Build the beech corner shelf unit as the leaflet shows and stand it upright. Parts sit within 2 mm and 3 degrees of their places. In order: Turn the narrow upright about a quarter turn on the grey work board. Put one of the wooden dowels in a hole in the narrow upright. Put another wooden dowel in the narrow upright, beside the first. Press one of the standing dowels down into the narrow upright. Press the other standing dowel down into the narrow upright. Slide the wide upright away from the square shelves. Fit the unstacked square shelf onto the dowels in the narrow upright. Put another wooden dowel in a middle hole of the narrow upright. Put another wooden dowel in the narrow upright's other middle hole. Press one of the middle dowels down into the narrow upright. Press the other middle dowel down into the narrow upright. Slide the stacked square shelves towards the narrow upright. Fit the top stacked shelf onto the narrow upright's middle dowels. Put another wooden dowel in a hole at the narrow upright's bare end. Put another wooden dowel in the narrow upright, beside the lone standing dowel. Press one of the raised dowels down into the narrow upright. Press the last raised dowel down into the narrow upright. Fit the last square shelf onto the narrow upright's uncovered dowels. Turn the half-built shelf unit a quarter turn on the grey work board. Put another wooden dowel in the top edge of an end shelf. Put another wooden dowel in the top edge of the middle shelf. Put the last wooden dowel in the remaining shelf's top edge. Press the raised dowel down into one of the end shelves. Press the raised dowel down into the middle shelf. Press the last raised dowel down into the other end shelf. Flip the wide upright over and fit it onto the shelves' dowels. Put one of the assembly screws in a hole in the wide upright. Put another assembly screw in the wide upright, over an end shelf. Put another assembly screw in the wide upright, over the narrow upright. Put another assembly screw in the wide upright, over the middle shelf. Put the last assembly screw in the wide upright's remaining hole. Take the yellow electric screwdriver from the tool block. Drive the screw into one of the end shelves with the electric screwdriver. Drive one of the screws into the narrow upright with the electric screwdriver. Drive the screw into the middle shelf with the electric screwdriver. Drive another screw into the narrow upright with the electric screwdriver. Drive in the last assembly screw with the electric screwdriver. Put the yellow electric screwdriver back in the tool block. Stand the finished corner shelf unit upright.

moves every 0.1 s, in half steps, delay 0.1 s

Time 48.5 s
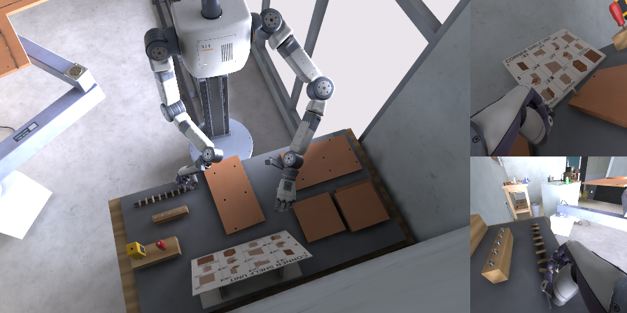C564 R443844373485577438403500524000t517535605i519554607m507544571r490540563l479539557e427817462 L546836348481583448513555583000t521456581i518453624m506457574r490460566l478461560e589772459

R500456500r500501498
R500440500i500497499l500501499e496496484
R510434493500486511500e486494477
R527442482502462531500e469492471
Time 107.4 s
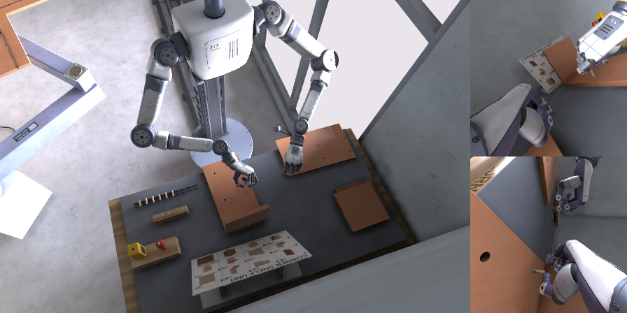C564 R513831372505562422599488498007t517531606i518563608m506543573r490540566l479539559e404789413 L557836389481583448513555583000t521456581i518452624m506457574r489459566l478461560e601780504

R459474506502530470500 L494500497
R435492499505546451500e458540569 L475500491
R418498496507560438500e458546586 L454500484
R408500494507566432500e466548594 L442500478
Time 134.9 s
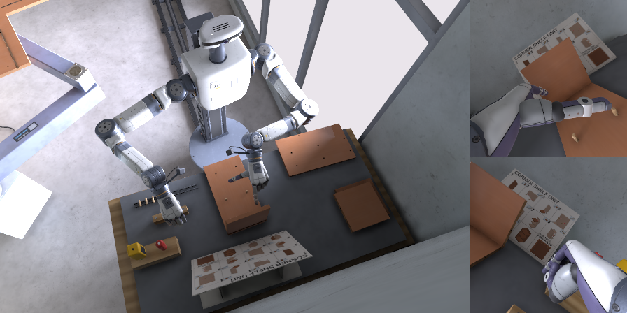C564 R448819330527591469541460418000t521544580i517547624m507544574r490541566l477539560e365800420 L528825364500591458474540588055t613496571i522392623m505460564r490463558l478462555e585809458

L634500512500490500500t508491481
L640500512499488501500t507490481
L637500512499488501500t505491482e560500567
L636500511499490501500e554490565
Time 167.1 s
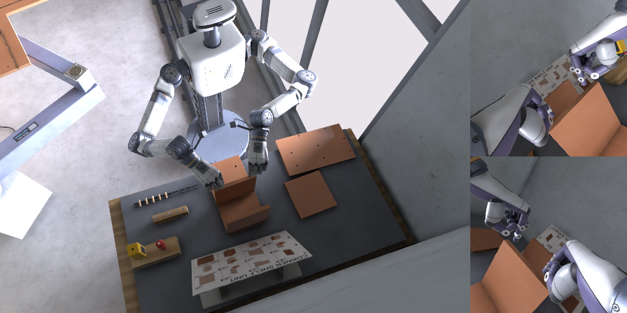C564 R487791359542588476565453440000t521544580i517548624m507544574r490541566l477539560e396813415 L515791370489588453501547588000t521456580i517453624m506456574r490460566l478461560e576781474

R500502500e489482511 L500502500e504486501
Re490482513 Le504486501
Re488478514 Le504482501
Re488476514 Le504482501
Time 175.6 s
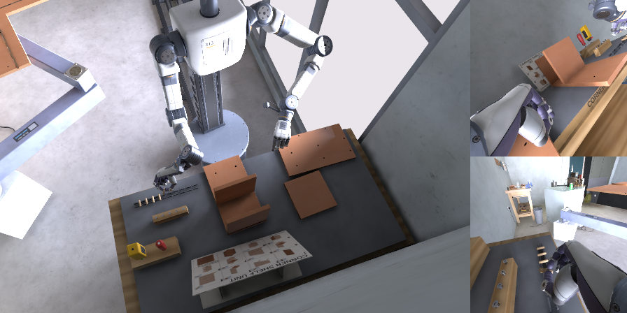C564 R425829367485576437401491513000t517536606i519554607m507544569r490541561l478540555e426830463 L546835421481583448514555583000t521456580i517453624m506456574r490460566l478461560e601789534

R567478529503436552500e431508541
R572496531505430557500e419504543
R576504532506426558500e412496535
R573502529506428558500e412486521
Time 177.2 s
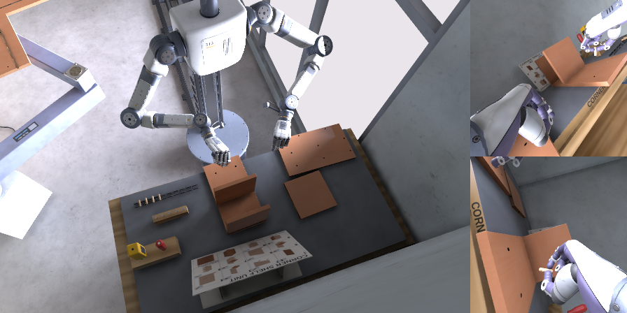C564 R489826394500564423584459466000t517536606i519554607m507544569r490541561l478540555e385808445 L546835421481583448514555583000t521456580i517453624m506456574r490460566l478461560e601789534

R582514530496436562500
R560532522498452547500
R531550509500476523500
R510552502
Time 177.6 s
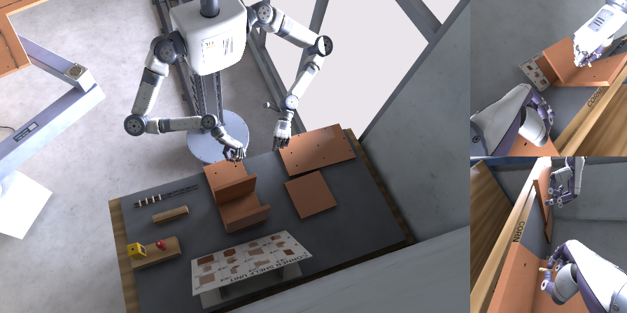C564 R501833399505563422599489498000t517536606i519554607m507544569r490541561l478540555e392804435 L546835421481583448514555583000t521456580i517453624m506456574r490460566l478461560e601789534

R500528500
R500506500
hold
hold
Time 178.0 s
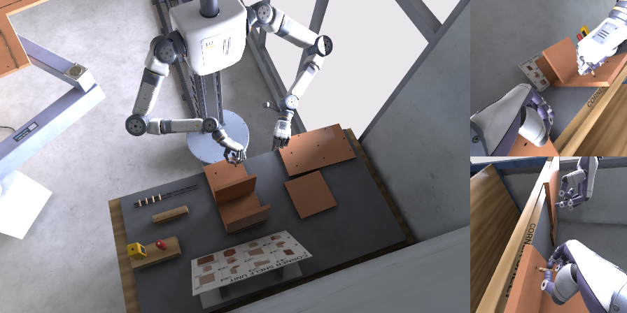C564 R501837399505563422599489498000t517536606i519554607m507544569r490541561l478540555e392805436 L546835421481583448514555583000t521456580i517453624m506456574r490460566l478461560e601789534

hold
R500504500497500500500
R501508499496500501500
R501512499496500501500
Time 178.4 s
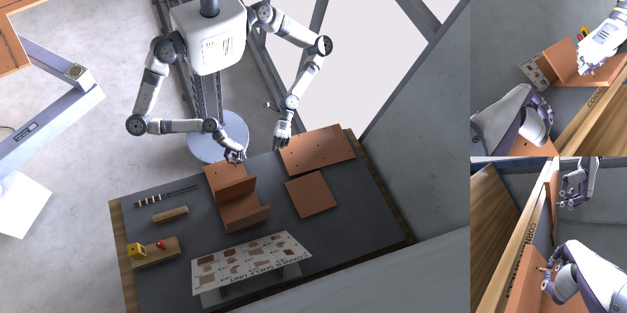C564 R501837399505562421599490498000t517536606i519554607m507544569r490541561l478540555e393806436 L546835421481583448514555583000t521456580i517453624m506456574r490460566l478461560e601789534

R501510499
R499510501
R499508501
hold
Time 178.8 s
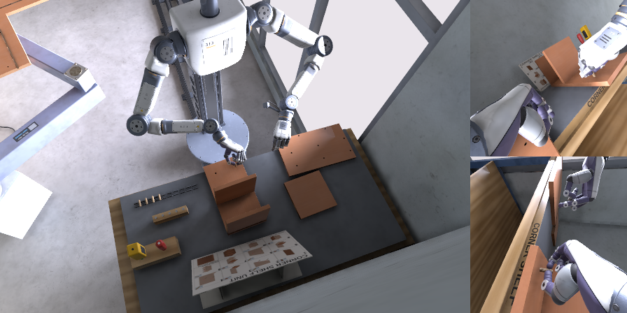C564 R502839399505561421599490498000t517536606i519554607m507544569r490541561l478540555e393807437 L546835421481583448514555583000t521456580i517453624m506456574r490460566l478461560e601789534

hold
R500502500
hold
hold
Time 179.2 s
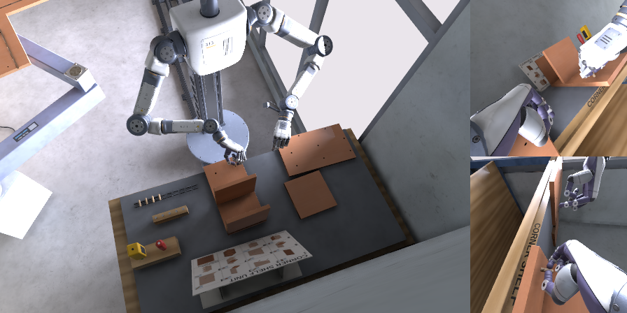C564 R502839399505561421599490498000t517536605i519554608m507544569r490541561l478540555e393807437 L546835421481583448514555583000t521456580i517453624m506456574r490460566l478461560e601789534

hold
hold
hold
hold
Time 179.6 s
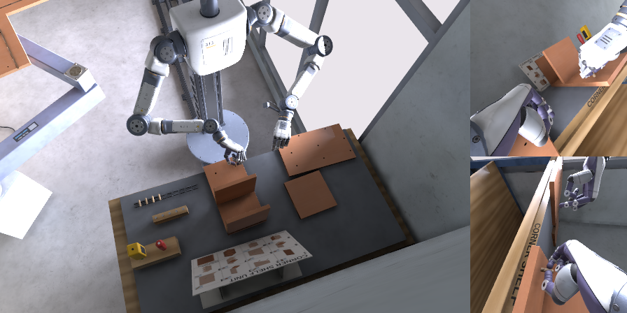C564 R502839399505561421599490498000t517536605i519554608m507544569r490541561l478540555e393807437 L546835421481583448514555583000t521456580i517453624m506456574r490460566l478461560e601789534

hold
hold
hold
hold
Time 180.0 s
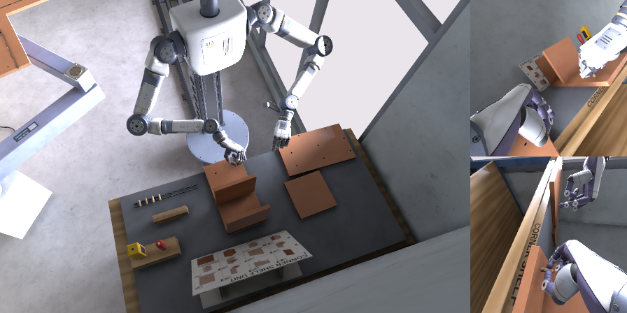C564 R502839399505561421599490498000t517536605i519554608m507544569r490541561l478540555e393807437 L546835421481583448514555583000t521456580i517453624m506456574r490460566l478461560e601789534

hold
hold
hold
hold
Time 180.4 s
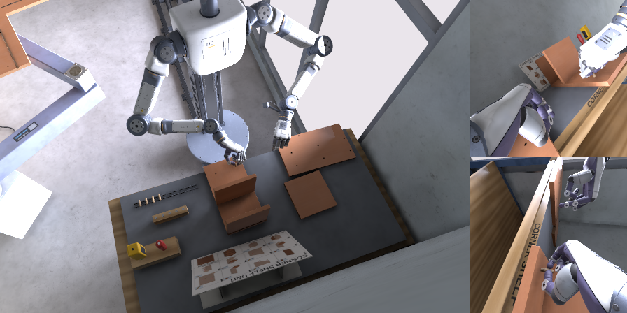C564 R502839399505561421599490498000t517536605i519554608m507544569r490541561l478540555e393807437 L546835421481583448514555583000t521456580i517453624m506456574r490460566l478461560e601789534

hold
hold
hold
hold
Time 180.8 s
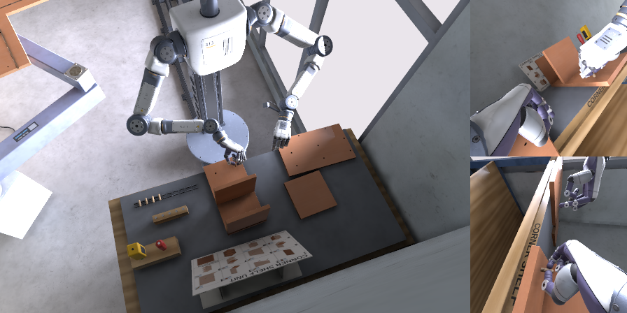C564 R502839399505561421599490498000t517536605i519554608m507544569r490541561l478540555e393807437 L546835421481583448514555583000t521456580i517453624m506456574r490460566l478461560e601789534

Rt501501500
Ri500499500
Rt500499500i500501500
Rt500497501i500503500
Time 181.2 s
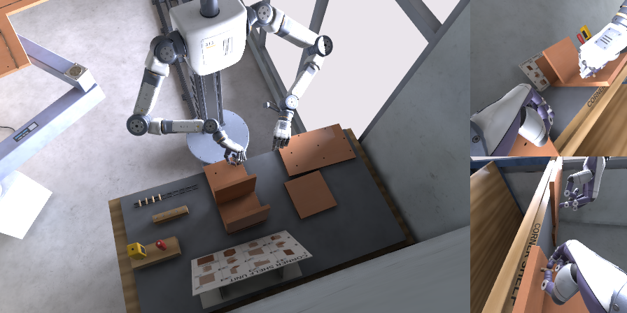C564 R502839399505561421599490498000t517536606i519554608m507544569r490541561l478540555e393807437 L546835421481583448514555583000t521456580i517453624m506456574r490460566l478461560e601789534

Rt499494501i499505500
Rt500495501i499508500m500500502r500500502l500500501
Rt500498500i499506500r500499503l500500502
hold
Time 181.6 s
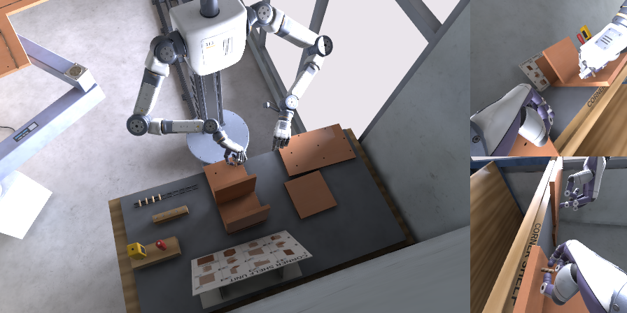C564 R501840399505561421599490498007t517531607i518562608m507543570r490541563l478540556e393807437 L546835421481583448514555583000t521456580i517453624m506456574r490460566l478461560e601789534

R500498500m500500502r500500502l500500502
R500492506m500500504r500500502
R500480514m500500502r500500502
R500456525m499500502l500499501e500488489
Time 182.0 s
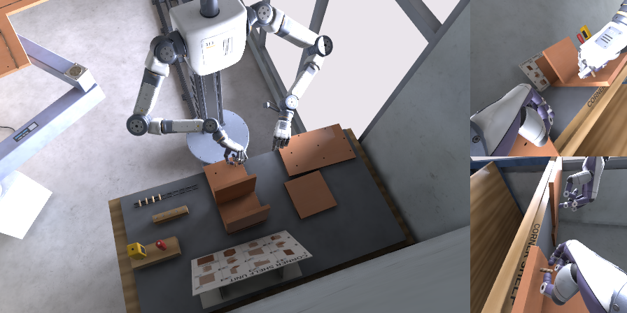C564 R501838401505561421599490498007t517531606i518563608m507543573r490540565l478540558e393807437 L546835421481583448514555583000t521456580i517453624m506456574r490460566l478461560e601789534

R497436531501502499500
R481446515502512487500l501499501
R462470492502526473500m500500501 L497500500
R437490472504544455500 L479500493
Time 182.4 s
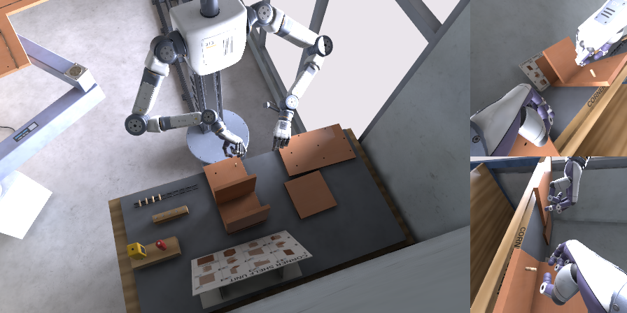C564 R498828403504561421598481490007t517531606i518563608m506543574r490540566l479539559e390806438 L546835421481583448514555583000t521456580i517453624m506456574r490460566l478461560e601789534

R416496459505558439500 L456500484
R405500456505566431500e458530583 L444498479
R403500455505566431500e472526575 L444498479
R405500453505568431500e488530571 L444500479
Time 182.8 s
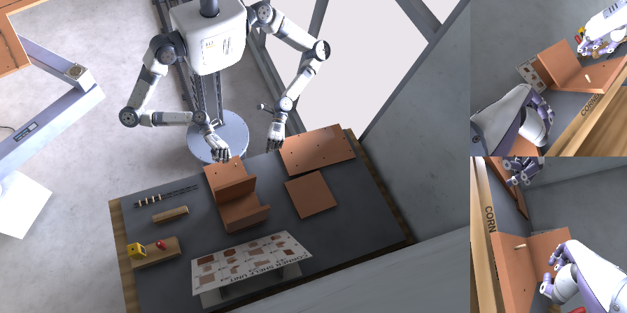C564 R479827395499565424566444450007t517531606i518563608m506543574r490540566l479539559e380811454 L536835417481583448514555583000t521456580i517453624m506456574r490460566l478461560e597793527

R405500453505568431500e500532566 L444502479
R406500455505568431500e513536560 L445502481
R403500455504570432500e526538553 L445500481
R407500456500572434500e546544545 L465500487
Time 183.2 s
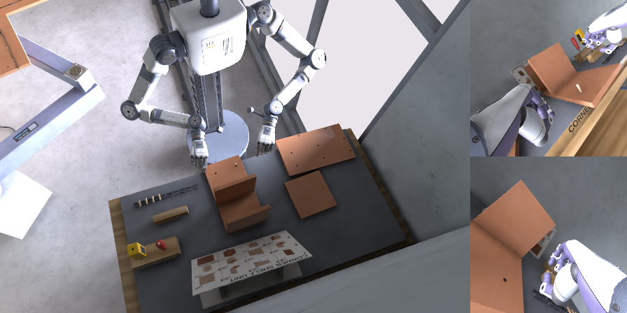C564 R460827385497570429503429430007t517531606i518563608m506543574r490540566l479539559e382817466 L524835413481583448514555583000t521456580i517453624m506456574r490460566l478461560e592798519

R412502458497576436500e563546536 L486500494499500501500
R416502459494578439500e579546524
R417500461495578441500e588542510
R417502461495576441500e591534496
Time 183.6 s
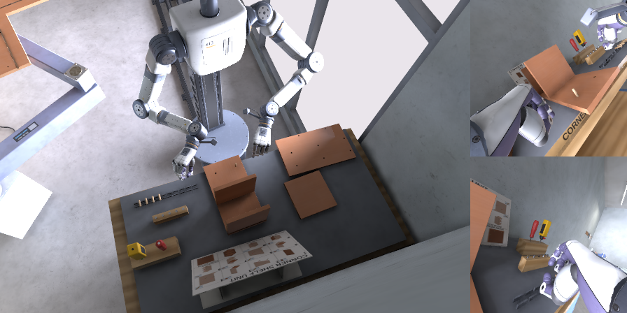C564 R441827376491571430438441448007t517531606i518563608m506543574r490540566l479539559e396826472 L523835412481583448513555582000t521456580i517453624m506456574r490460566l478461560e591799518

R416502459495576441500e592526480
R414502458495578441500e594516465
R419502459495576441500e591504451
R424520462495572443500e581496449
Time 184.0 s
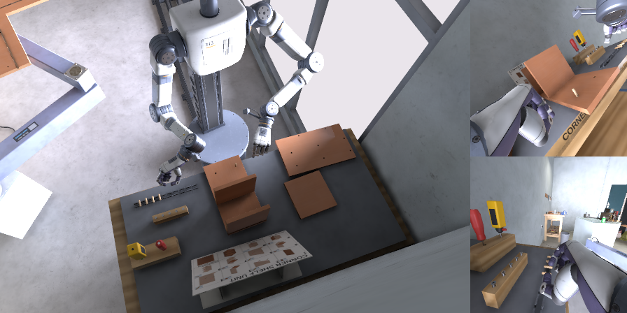C564 R423827368486574434403476494007t517531606i518563608m506543574r490540566l479539559e414830466 L523835412481583448514555582000t521456580i517453624m506456574r490460566l478461560e591799518

R433542468497562450500e564492454 L500500500
R458562480498540469500
R483566491499516487500
R497546500
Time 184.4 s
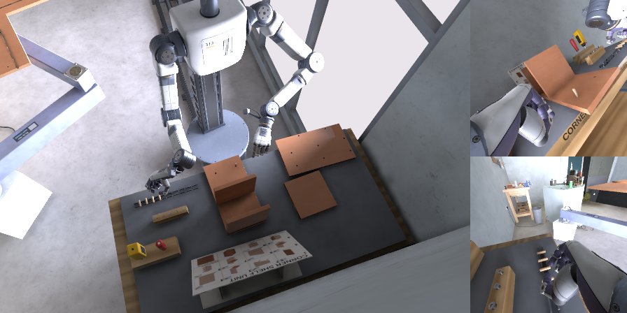C564 R414838363484576437403500524007t517531606i518563608m506543574r490540566l479539559e423829462 L522835412481583448513555582000t521456580i517453624m506456574r490460566l478461560e591799518

hold
hold
R501500499
R501502499
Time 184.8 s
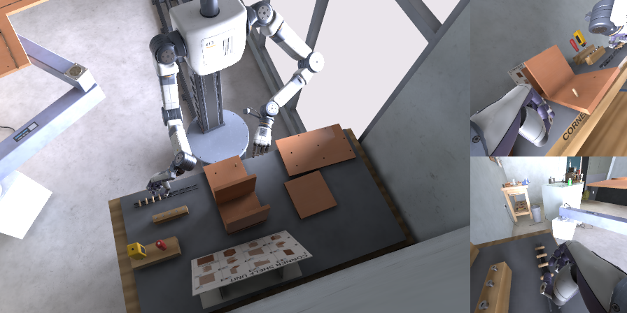C564 R414841363484576437403500524007t517531606i518563608m506543574r490540566l479539559e423830463 L523835412481583448513555582000t521456580i517453624m506456574r490460566l478461560e591799518

R501512499
R501522499
R501524499
R501518499
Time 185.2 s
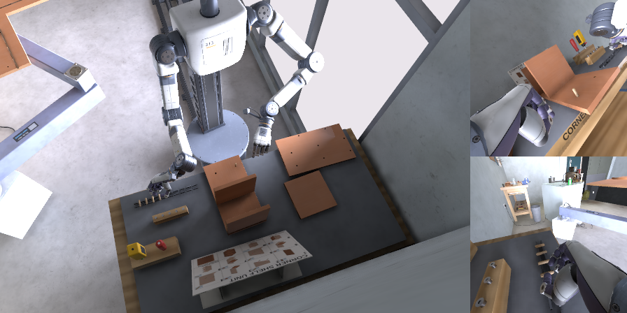C564 R414844363484576437403500524007t517531606i518563608m506543574r490540566l479539559e423830463 L523835412481583448513555582000t521456580i517453624m506456574r490460566l478461560e591799518

R500510500
hold
hold
R500500500
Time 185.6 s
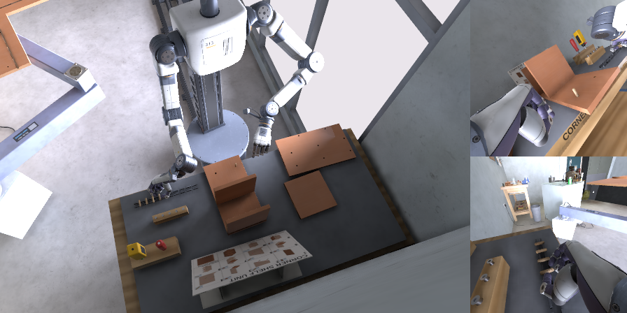C564 R414845363484576437403500524007t517531606i518563608m506543574r490540566l479539559e423830464 L523835412481583448513555582000t521456580i517453624m506456574r490460566l478461560e591799518

hold
hold
Rt500505500i500495500
hold
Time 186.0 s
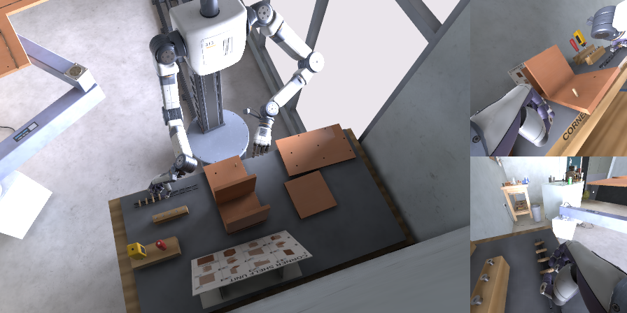C564 R414845363484576437403500524006t517532606i518563608m506543574r490540566l479539559e423830464 L523835412481583448513555582000t521456580i517453624m506456574r490460566l478461560e591799518

hold
Ri501495500
Ri501495500
Ri501495500
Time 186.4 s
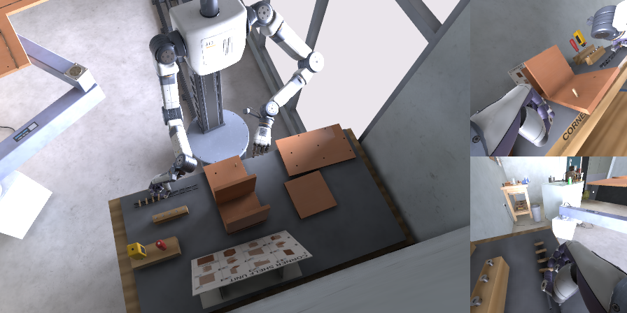C564 R414845363484576437403500524000t517536606i519557608m506543574r490540566l479539559e423830464 L522835412481583448514555582000t521456580i517453624m506456574r490460566l478461560e591799518

Rt500496500i500495500
Rt501498500i500499500
Rt501501499i500498499m500500498r500500498l500500499
Rm500500497r500500497l500500498
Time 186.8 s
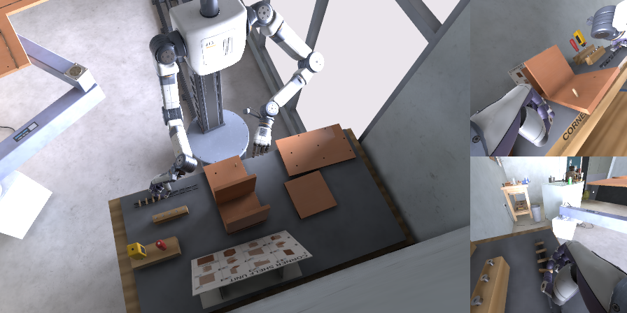C564 R414845363484576437403500524000t518534606i519555608m506543574r490540566l479539559e423830464 L523835412481583448513555582000t521456580i517453624m506456574r490460566l478461560e591799518

Rt500503499i500498499m500500497l500500497
Rm500500497r500500497
R500498500m500500497l500501498
R500490500r500501498
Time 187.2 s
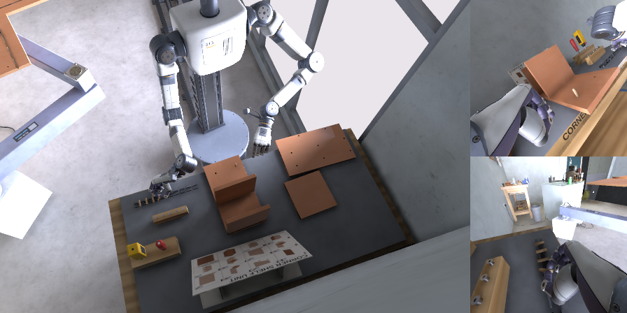C564 R414845363484576437403500524000t518536606i519554607m506543570r490540562l479540556e423830464 L523835412481583448513555582000t521456580i517453624m506456574r490460566l478461560e591799518

R501480499
R500472500
R500462500e493496487
R500448500
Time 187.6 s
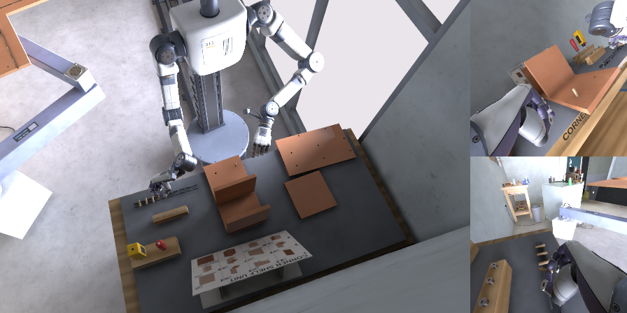C564 R414840363484576437403500524000t518536606i519554608m506543569r490541561l478540555e423829462 L523835412481583448513555582000t521456580i517453624m506456574r490460566l478461560e591799518

R504436501501494504500
R522434509504474521500
R539446518504452538500
R551472523503438550500e423504541
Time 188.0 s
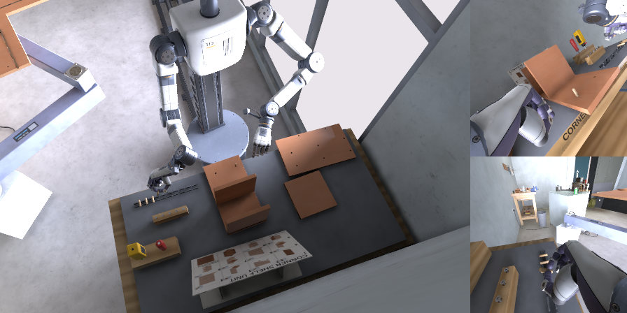C564 R419827365485575436401486506000t518536606i519554608m506543569r490541561l478540555e418829462 L523835412481583448513555582000t521456580i517453624m506456574r490460566l478461560e591799518

R556492526503432555500e406496547
R558502525506428558500e400488541
R559504524506428558500e399478531
R559502524505426557500e396466520
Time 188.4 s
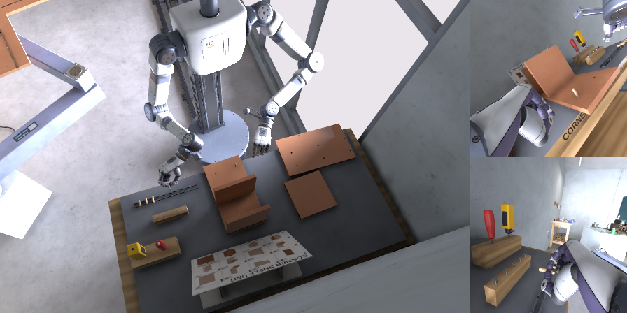C564 R431826370488572432424449460000t518536606i519554608m506543569r490541561l478540555e398827470 L522835412481583448513555582000t521456580i517453624m506456574r490460566l478461560e591799518

R559500524505428557500e398454507
R559500526505428557500e401442493
R558502525505428557500
R560502525505428559500
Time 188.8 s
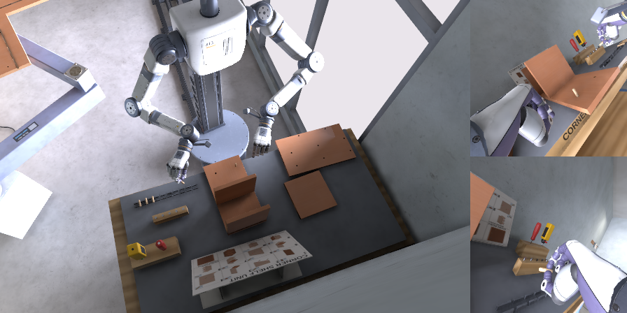C564 R443826375494570429479430432000t518536606i519554608m506543569r490541561l478540555e379816469 L523835412481583448514555582000t521456580i517453624m506456574r490460566l478461560e591799518

R566500525502430562500
R566500525498434564500
R567500527496434565500e460432441
R566500525495434564500e471432436
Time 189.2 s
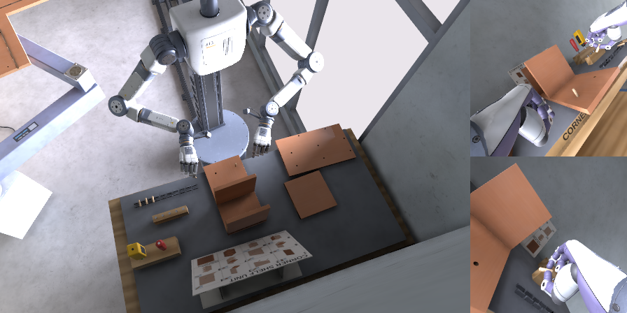C564 R457826381497568426544435438000t518536606i519554608m506543569r490541561l478540555e368803459 L523835412481583448513555582000t521456580i517453624m506456574r490460566l478461560e591799518

R566500525495434564500e483434433
R566500525496434565500
R566500525495436564500
R565508524496438562500
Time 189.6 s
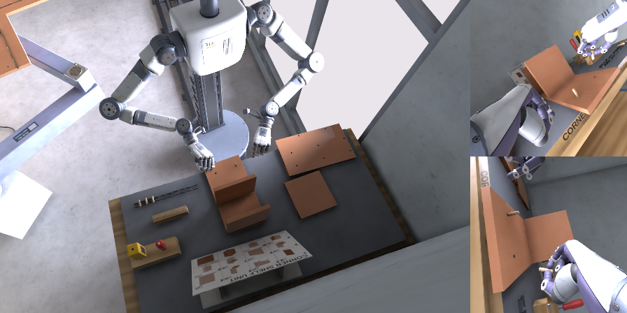C564 R470827387501564423590466473000t518536606i519554608m506543569r490541561l478540555e367791446 L522835412481583448514555582000t521456580i517453624m506456574r490460566l478461560e591799518

R556524521496446554500
R531546509498468530500
R511554503
R500536500501498501500
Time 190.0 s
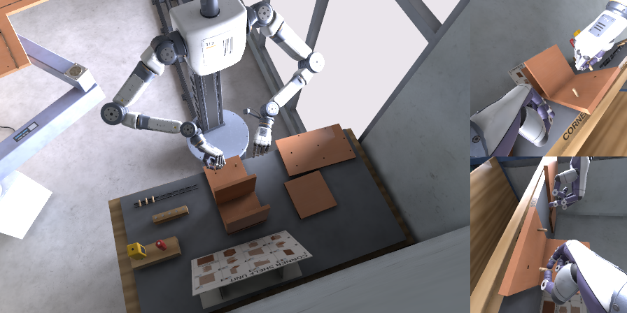C564 R478835390505563422599489498000t518536606i519554608m506543569r490541561l478540555e371790440 L523835412481583448513555582000t521456580i517453624m506456574r490460566l478461560e591799518

hold
hold
hold
hold
